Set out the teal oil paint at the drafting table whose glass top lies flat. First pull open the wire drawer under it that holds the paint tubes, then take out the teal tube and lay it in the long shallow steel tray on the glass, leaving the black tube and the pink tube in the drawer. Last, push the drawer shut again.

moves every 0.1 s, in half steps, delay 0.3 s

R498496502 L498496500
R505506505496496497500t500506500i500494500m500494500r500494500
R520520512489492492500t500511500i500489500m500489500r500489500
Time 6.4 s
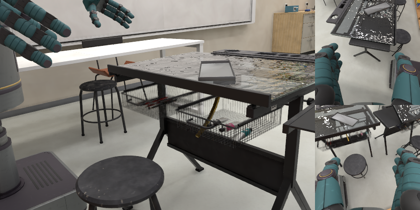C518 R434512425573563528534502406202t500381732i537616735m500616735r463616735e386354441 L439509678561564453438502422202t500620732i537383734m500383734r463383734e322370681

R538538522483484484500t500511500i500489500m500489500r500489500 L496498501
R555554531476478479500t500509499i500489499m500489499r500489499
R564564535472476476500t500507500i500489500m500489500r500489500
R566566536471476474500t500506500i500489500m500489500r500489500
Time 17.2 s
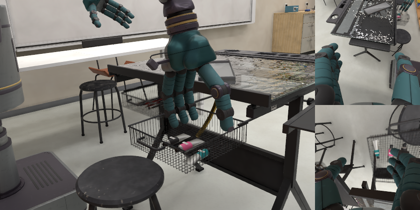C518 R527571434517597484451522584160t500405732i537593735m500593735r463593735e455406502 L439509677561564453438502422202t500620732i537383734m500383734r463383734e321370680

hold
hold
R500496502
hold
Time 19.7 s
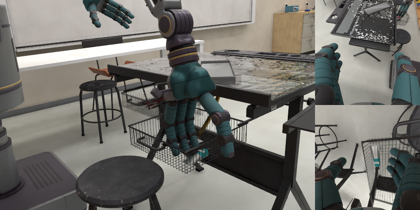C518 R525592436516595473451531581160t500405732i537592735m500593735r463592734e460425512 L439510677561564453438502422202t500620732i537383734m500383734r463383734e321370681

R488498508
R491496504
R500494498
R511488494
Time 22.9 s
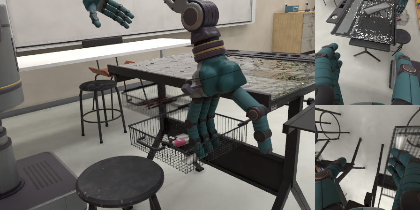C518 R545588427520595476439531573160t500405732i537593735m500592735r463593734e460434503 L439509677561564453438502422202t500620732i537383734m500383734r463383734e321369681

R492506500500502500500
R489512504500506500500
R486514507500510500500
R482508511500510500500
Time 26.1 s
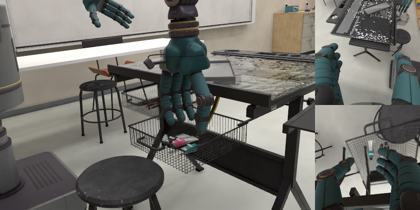C518 R518577451502600496460504592081t500437732i537546735m500546735r463546734e458412511 L439510678561564453438502422202t500620732i537383734m500383734r463383734e321370681

Rt500512500i500495500m500495500r500495500
R498496502t500512500i500496500m500496500r500497500
Rt500513500
Rt500502500i500498500m500498500r500498500
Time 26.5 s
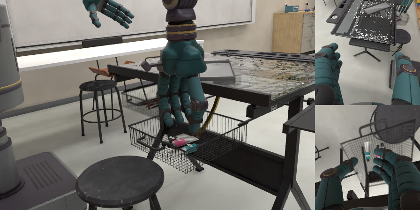C518 R515578453500600499461501592056t500451732i537535735m500535735r463533734e458413510 L439509678561564453438502422202t500620732i537383734m500383734r463383734e321370681

Rt500506498i500495499m500495499r500496499
Rt500504500i500499500m500499500r500500501
Rt500506499i500498500m500498500r500499500
R498494502t500509498i500497499m500497499r500497499
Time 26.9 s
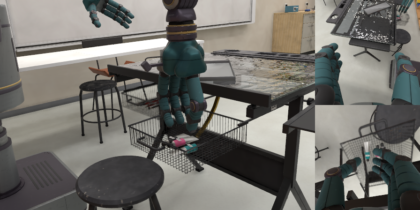C518 R515578453500600499461501592042t500461732i537531735m500531735r463531734e458413510 L439509678561564453438502422202t500620732i537383734m500383734r463383734e321370681

Rt500502500i500501500m500502500r500501500
R498496502t500500501i500502500m500502500
hold
R498504500
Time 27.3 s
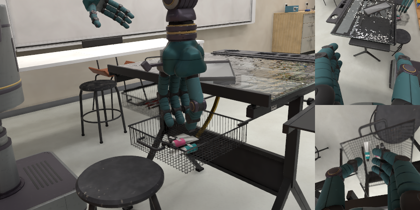C518 R515578453500600499461501592032t500468731i537528734m500528734r463528734e458413510 L439509678561564453438502422202t500620732i537383734m500383734r463383734e321370681

R500518500502502500500
R502536500502504500500
R504550499500504500500
R500558500500504500500
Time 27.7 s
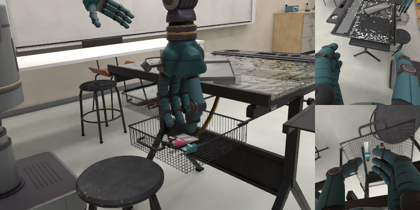C518 R515579453500600499461501592035t500467732i537530734m500530734r463530735e458413510 L439509678561564453438502422202t500620732i537383734m500383734r463383734e321370681

R500560500
R500552500
R498538500
R498522502
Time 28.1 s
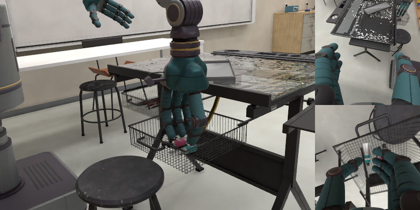C518 R516591453498600501464499593036t500467732i537531734m500530734r463531735e459424508 L439510678561564453438502422202t500620732i537383734m500383734r463383734e321369681

R498512500
R498508502
R498506500
Rm500502501
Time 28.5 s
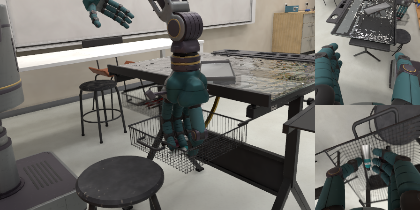C518 R516599453499600500464499593035t500467732i537531734m500530734r463531735e460432507 L439509678561564453438502422202t500620732i537383734m500383734r463383734e321369681

Rt500499500
hold
Rt500498501
Rm500502501
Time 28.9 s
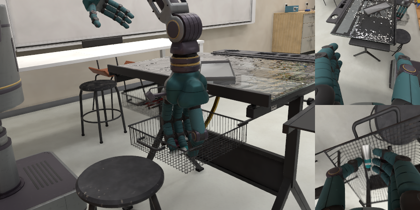C518 R516599453499600500464500593034t500468731i537531734m500530734r463531735e460432507 L438509678561564453438502422202t500620732i537383734m500383734r463383734e321370681

Rt500503501i500496500m500496500r500495500
R495502503m500495500
Rt500504500i500496500r500495500
R495502503t500505500i500496500m500495500r500495500
Rt500505500i500496500m500495500r500495500
